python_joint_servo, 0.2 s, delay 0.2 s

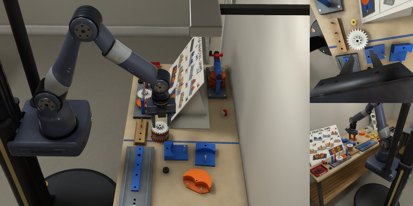R joints 2 35 94 1 51 81, 487 -10 919, 0 1 -100, 99 12 0, 48. Torso joints 505. Base. Camera 527 -1120 2022, -4 75 -67, 100 4 -2
arm.servo_j([0.032, 0.610, 1.636, 0.017, 0.898, 1.409])
arm.gripper.move(0.048)
torso.move(0.505)
base.move(0.000, 0.000, 0.000)

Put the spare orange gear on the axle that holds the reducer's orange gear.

arm.servo_j([0.254, 0.691, 1.536, 0.008, 0.918, 1.193])
